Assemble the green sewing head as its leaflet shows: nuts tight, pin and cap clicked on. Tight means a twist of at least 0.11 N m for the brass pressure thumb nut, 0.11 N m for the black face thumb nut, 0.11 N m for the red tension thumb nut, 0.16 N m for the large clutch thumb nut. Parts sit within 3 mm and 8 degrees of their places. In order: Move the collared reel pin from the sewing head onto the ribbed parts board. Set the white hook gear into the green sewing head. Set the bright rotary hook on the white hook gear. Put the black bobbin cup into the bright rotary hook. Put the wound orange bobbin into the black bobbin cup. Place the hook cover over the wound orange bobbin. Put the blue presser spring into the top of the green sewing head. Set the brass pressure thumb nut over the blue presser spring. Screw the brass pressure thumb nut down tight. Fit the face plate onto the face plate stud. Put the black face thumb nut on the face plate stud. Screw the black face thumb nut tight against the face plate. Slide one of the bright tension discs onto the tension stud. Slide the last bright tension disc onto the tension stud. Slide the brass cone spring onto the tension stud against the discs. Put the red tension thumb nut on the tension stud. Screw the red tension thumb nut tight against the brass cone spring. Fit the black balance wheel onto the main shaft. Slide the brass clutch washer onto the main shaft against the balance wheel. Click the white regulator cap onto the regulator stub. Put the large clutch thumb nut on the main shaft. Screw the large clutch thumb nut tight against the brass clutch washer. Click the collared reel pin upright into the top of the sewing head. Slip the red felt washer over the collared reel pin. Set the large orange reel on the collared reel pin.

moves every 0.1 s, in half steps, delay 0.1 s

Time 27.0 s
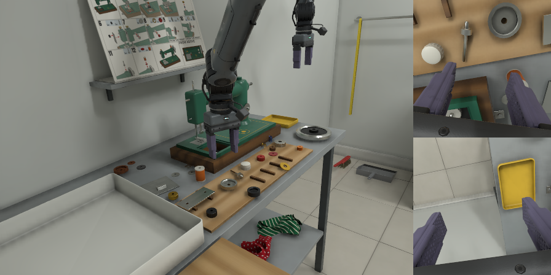C521 R604551570500600500431500427094e655429596 L509592439500600500407500462062e523474375

L508526429500518500500
L506538459500508498500
L500528486500502500500
hold
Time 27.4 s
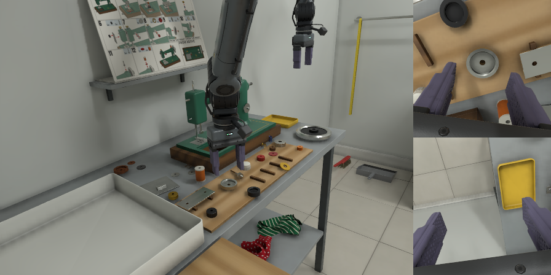C521 R604551570500600500431500427094e655430596 L510598428500600501404500471062e521472373

L500500498500500500500
L502500500
L502504500
L502518502
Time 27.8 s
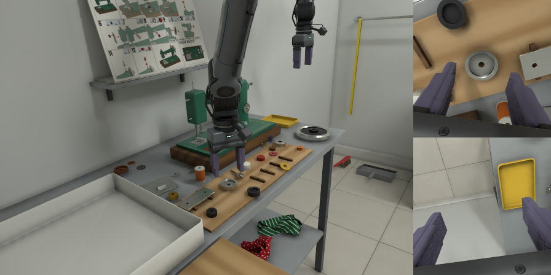C521 R604551570500600500431500427094e655430596 L510598428500600501404500471062e521472373

L500534502498500498500
L500536504
L498530502
L500526500
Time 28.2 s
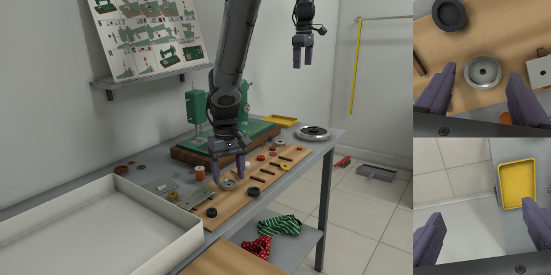C521 R604551570500600500431500427094e655430596 L510606428501600500404501471062e521477377

L500524500
L500514502
L500504500
hold
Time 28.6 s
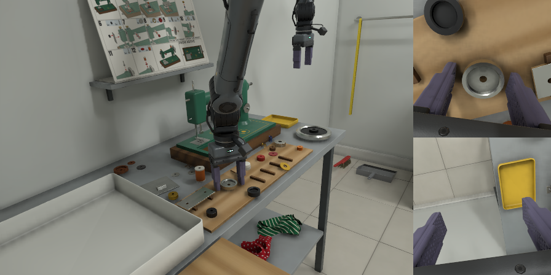C521 R604551570500600500431500427094e655430596 L511609428501600500404501471062e522479379

L500500500500500502494
L500500500
L500500500500500500494
hold
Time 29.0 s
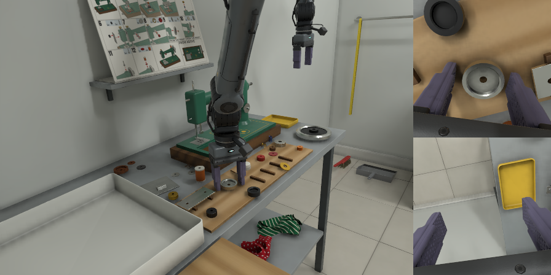C521 R604551570500600500431500427094e655430596 L511609428500600500404500471062e522479379

hold
L500500500500500500494
hold
L500500500500500500494
L500500500500500500494
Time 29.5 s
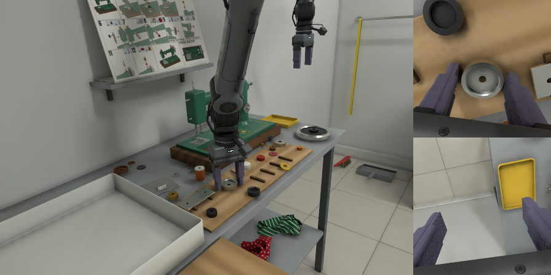C521 R604551570500600500431500427094e655430596 L510609428500600500404500471050e522479379

hold
L500500500500500500494
hold
L502500500500500500494
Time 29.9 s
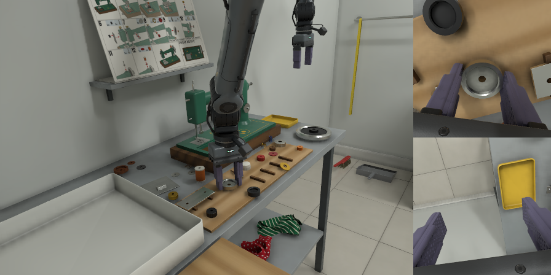C521 R604551570500600500431500427094e655430596 L510609428500600500404500471047e522479379

hold
L500496500500500500494
L500474500
L498452504
L496446523500494500500
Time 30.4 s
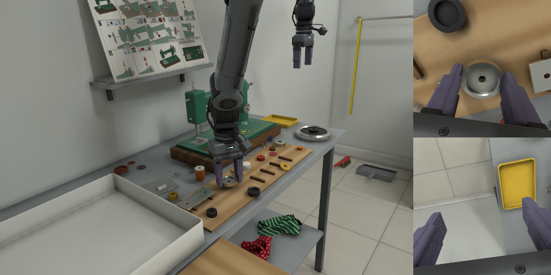C521 R604551570500600500431500427094e655430596 L510603429500600500404500471047e521476376

L493450547500484500500
L490460576500478500500
L488468592500474498500
L485472600500470500500
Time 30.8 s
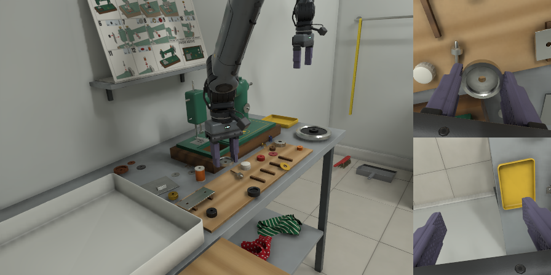C521 R604551570500600500431500427094e655430596 L508594444500600500410500456047e526479379

L485476598500470500500
L485480598500470500500
L485482598500470500500
L488484594502472500500
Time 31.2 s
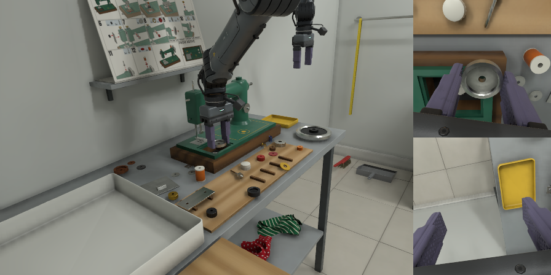C521 R604551570500600500431500427094e655430596 L505589466500600500423500436047e531489392

L489490580502476500500
L492510553500484500500
L495524529
L499518510500498502500
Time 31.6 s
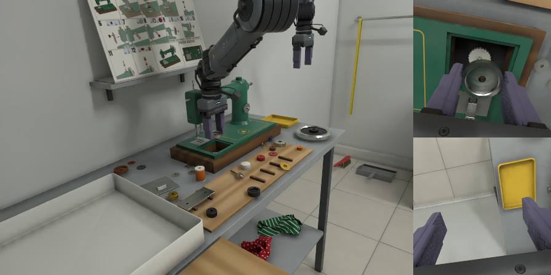C521 R604551570500600500431500427094e655430596 L503591479501600500431500427047e531495403

L498506502
hold
L500500500
L502502500
